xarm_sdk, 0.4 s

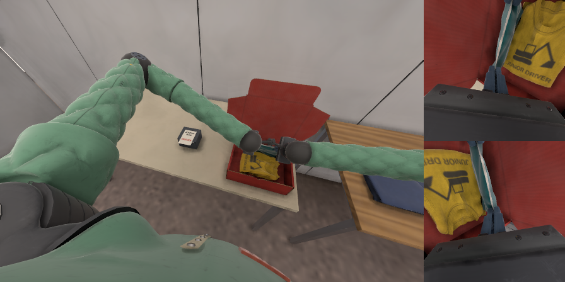R 651 -162 146, 65 12 -75, 75 0 66, 2. L 650 -36 147, 65 -12 -75, -75 0 -66, 2. Base. Head 17 49. Camera 138 20 711, 62 20 -76, 29 -96 0
right.set_servo_cartesian([650.9, -162.1, 146.4, 138.6, -5.0, 94.4])
right.set_gripper_position(17)
left.set_servo_cartesian([650.5, -36.0, 147.2, -138.7, -5.1, -94.5])
left.set_gripper_position(15)
base.move(0.0, 0.0, 0.0)
head.move(17.2, 48.7)

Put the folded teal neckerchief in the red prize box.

right.set_servo_cartesian([641.1, -162.5, 141.0, 138.6, -5.0, 94.4])
right.set_gripper_position(26)
left.set_servo_cartesian([641.0, -35.4, 141.9, -138.7, -5.0, -94.5])
left.set_gripper_position(23)
head.move(17.0, 48.7)
